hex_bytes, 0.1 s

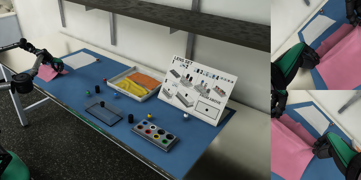R -598 857 1563, -1 100 6, 52 -4 85, 0, tips 16 42 123, 21 56 125, 4 57 125, -12 51 122, -28 53 109. L -742 860 1694, 4 100 1, -78 4 -63, 0, tips 15 -40 124, 21 -53 126, 4 -52 124, -13 -47 122, -28 -49 109. Base. Camera 906, 0 55 83, 100 0 0

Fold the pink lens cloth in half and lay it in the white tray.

80080D7CA800800800FF88008008008008008008008008008008008008008008008038047CB800800800FFF800800800800800800800800800800800800800800800800800800
